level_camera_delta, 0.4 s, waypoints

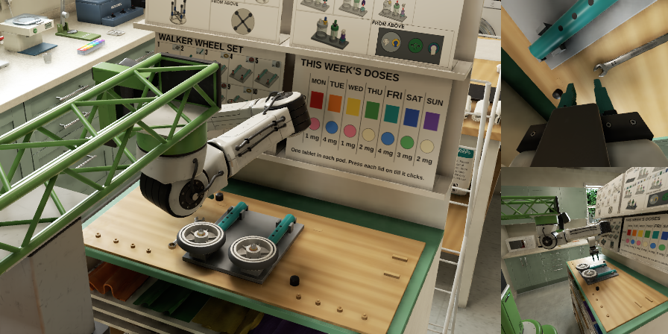R -127 994 1665, 17 98 7, -72 18 -67, 36. Base. Camera 1059, 0 47 88, 100 -1 0

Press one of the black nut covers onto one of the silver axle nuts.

R517502544489429483500 B500500501
